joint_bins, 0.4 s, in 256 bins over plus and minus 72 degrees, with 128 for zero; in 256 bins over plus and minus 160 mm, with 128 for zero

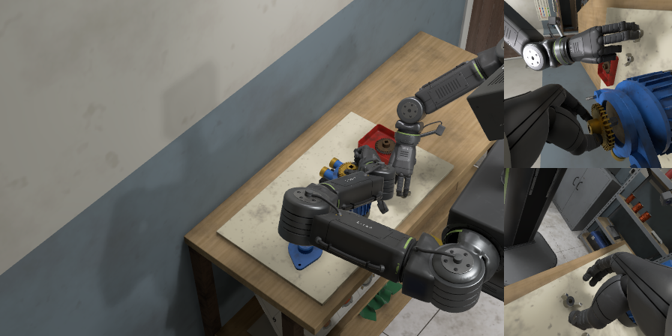R joints 82 64 -119 99 126 -50 -97, 385 -263 59, 0 0 -100, -30 95 0, 46, tips 13 10 105, 20 68 105, 5 69 105, -8 34 55, -18 33 50. L joints 89 7 -117 107 8 -50 35, 479 -146 179, 79 -4 -61, 5 100 0, 9, tips 13 -22 104, 13 -51 105, 5 -38 53, -8 -35 47, -18 -35 43. Torso joints 804. Base. Camera -163 1045 1623, 43 -53 -73, -82 -58 -6

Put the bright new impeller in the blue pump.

128 128 128 128 128 128 128 145 128 128 128 128 128 128 128 128 128 128 128 128 128 128 128 125 128 127 126 126 128 128 0 128 128 128 128 128 128 128 128 128 128 128 128 128 128 128 128 128 128 128
